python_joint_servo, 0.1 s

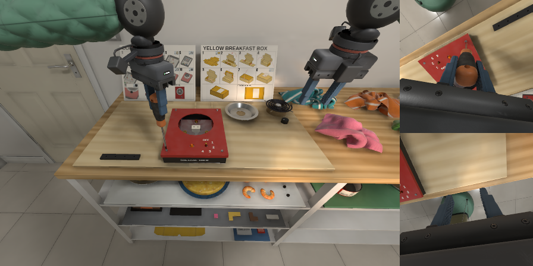R joints 128 69 -102 134 108 -94 65, 529 -300 264, 14 0 -99, 0 -100 0, 50. L joints 112 47 -87 131 114 -95 -134, 516 120 244, -2 1 -100, 64 77 0, 32. Torso joints 589. Base. Camera 145 0 476, 75 1 -66, 2 -100 0
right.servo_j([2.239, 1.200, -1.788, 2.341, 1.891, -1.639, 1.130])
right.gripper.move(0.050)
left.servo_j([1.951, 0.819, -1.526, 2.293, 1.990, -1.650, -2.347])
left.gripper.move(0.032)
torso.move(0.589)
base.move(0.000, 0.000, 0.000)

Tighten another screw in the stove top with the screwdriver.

right.servo_j([2.241, 1.201, -1.787, 2.342, 1.893, -1.640, 1.130])
left.servo_j([2.012, 0.823, -1.584, 2.292, 2.011, -1.610, -1.901])
left.gripper.move(0.023)
torso.move(0.588)
